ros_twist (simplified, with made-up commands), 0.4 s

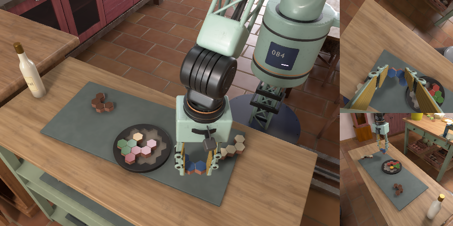R 899 -65 100, 0 0 -100, 49 -87 0, 62. Camera 1307 82 787, -59 -33 -74, -49 87 0

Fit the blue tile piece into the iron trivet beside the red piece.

twist: {linear: {x: -0.015, y: -0.178, z: 0.001}, angular: {x: -0.01, y: 0.00, z: 1.33}}
gripper: {position: 0.059}
